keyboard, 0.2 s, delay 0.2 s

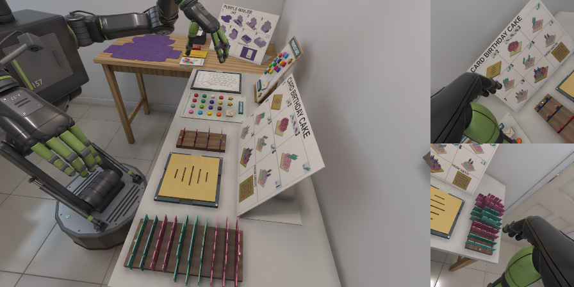R -271 317 281, 0 100 0, 93 0 -36, 96, tips 15 -12 123, 21 106 124, 4 106 125, -13 107 122, -28 104 102. L -21 266 662, 0 100 -1, -93 0 36, 96, tips 15 12 123, 21 -106 124, 4 -106 125, -13 -107 122, -28 -104 102. Base. Camera 591, 3 70 71, 100 -5 0

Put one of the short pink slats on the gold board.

R> d2 f2 s3 L> d2 f1 s4 B 39 -30 2.9
